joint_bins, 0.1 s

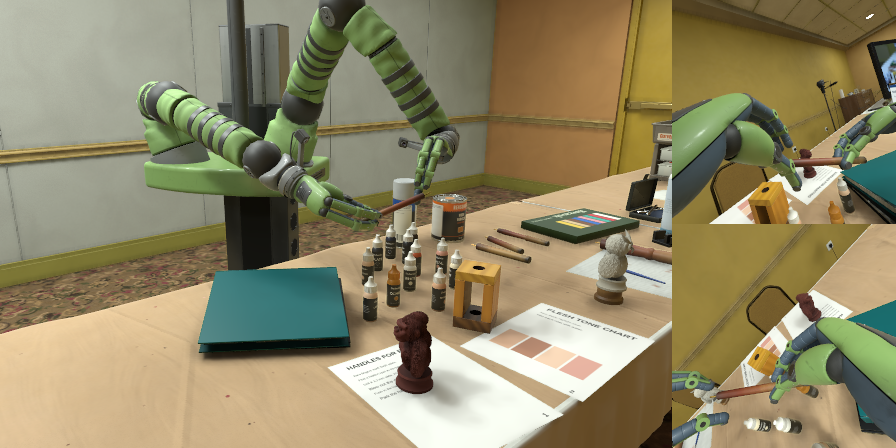R joints -32 95 36 41 -19 9 46, 589 545 170, -34 86 -38, 94 28 -21, 7, tips 15 27 146, 23 49 144, 6 49 145. L joints 12 44 -64 116 -50 -96 47, 530 627 213, 74 -14 -66, -67 -20 -72, 40, tips 15 -13 146, 23 -68 144, 6 -68 143. Torso joints 427. Camera 1540 720 424, -93 -24 -27, -25 97 0

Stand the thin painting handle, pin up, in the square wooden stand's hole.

128 128 128 127 129 129 128 0 128 128 128 128 128 128 128 128 128 128 127 131 130 129 127 130 86 128 128 128 128 128 128 128 128 128 128
